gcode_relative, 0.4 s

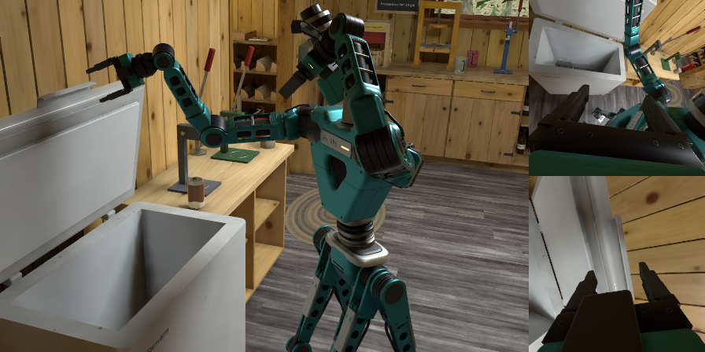R 660 -388 1325, 83 -40 -40, 29 -30 91, 77. L 258 52 1386, 19 -71 -67, -80 -51 31, 94. Camera 925 1276 1663, -40 -84 -35, -90 43 1

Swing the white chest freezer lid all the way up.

T1 G91 G1 X-43.7 Y26.9 Z-4.2 A-0.1 B0.4 C0.2 S93.8
